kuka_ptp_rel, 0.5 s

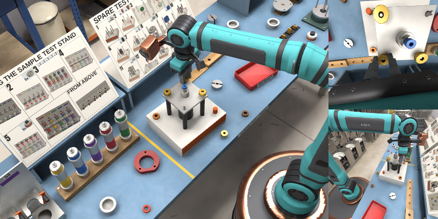R joints -1 -7 103 0 85 9, 580 8 205, 0 0 -100, 14 99 0, 24. Camera 134 782 1216, 35 -49 -80, -86 -50 -7

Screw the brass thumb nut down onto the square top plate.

PTP_REL {A1 0.00, A2 0.02, A3 0.00, A4 0.13, A5 -0.08, A6 59.78}
GRIP(0.2)
